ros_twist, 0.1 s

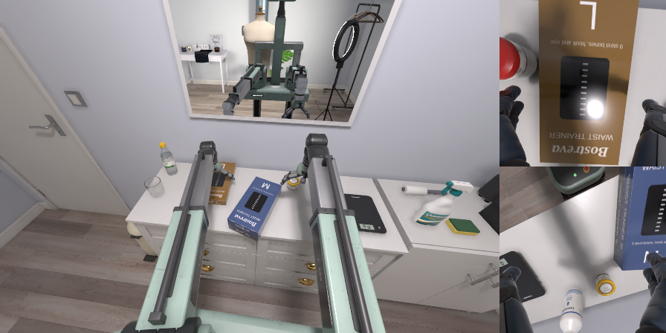R 613 -152 190, 0 0 -100, 34 94 0, 126, tips 0 -95 132, 12 92 134, -12 92 134. L 757 284 64, 20 0 -98, 1 -100 0, 126, tips 0 93 135, 12 -91 135, -12 -91 135. Camera 44 11 808, 74 9 -66, 12 -99 0

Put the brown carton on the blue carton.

right_twist: {linear: {x: 0.000, y: 0.000, z: 0.000}, angular: {x: 0.00, y: 0.00, z: 0.00}}
right_gripper: {position: 0.126}
right_thumb: {thumb_x: 0.000, thumb_y: 0.000, thumb_z: 0.000}
right_index: {index_x: 0.000, index_y: 0.000, index_z: 0.000}
right_middle: {middle_x: 0.000, middle_y: 0.000, middle_z: 0.000}
left_twist: {linear: {x: 0.010, y: 0.000, z: -0.057}, angular: {x: 0.00, y: 0.00, z: 0.00}}
left_gripper: {position: 0.126}
left_thumb: {thumb_x: 0.000, thumb_y: 0.000, thumb_z: 0.000}
left_index: {index_x: 0.000, index_y: 0.000, index_z: 0.000}
left_middle: {middle_x: 0.000, middle_y: 0.000, middle_z: 0.000}
